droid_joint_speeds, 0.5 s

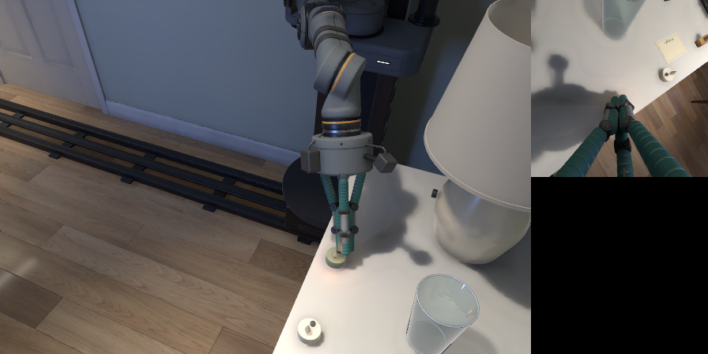R joints 53 -79 75 18 -14 66 81, 756 179 38, 44 27 -85, 84 20 50, 2. Torso joints 653. Base. Camera 1235 241 642, -66 -30 -68, -41 91 0

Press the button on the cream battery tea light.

[-0.26, 0.36, -0.03, -0.03, -0.09, -0.32, 0.24, 1.00, -0.010, 0.000, 0.000, 0.000]
